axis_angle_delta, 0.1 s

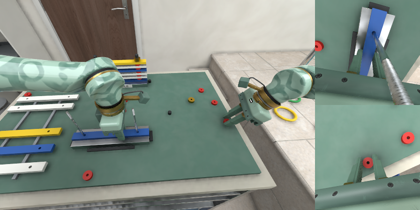R 456 -281 30, 13 46 -88, 97 -25 1, 24. L 419 94 45, 0 0 -100, -100 0 0, 24. Base. Head -4 46. Camera 175 -6 424, 69 -5 -73, -7 -100 0

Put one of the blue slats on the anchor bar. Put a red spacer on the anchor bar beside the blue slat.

right position: -0.1 0.7 1.5; rotation: -0.22 -0.98 -0.02 0.1; gripper: 1.8
left position: 0.1 0.0 0.2; gripper: 3.5
base: 0.0 0.0 0.0
